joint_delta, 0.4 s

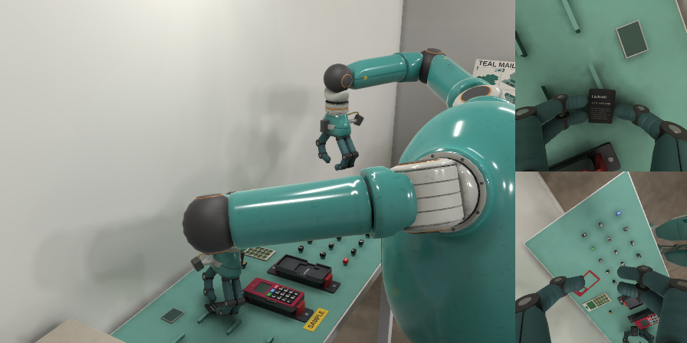R joints 80 79 -61 123 -82 89 91, 377 -249 996, 1 2 -100, -88 47 0, 40, tips 0 -29 129, 12 28 130, -12 28 130. L joints 80 51 -88 102 -110 78 45, 454 201 808, 10 21 -97, 89 -45 0, 34, tips 0 26 130, 12 -25 131, -12 -25 130. Torso joints 481. Base. Camera -147 1015 1555, 48 -79 -39, -86 -51 -2

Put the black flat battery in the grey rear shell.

R500500500500500500500501t500500500i500500500m500500500 L500500500500499499500491t500497500i500505500m500505500
